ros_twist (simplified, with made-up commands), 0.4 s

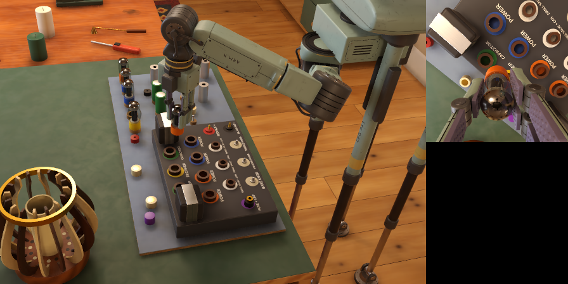R 683 171 201, 0 0 -100, -70 72 0, 30. Base. Camera 881 1125 952, -22 -73 -65, -97 24 6

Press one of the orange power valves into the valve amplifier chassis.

twist: {linear: {x: -0.074, y: 0.223, z: -0.004}, angular: {x: -0.02, y: 0.01, z: -0.26}}
gripper: {position: 0.000}
cmd_vel: {linear: {x: 0.000, y: 0.000}, angular: {z: 0.000}}
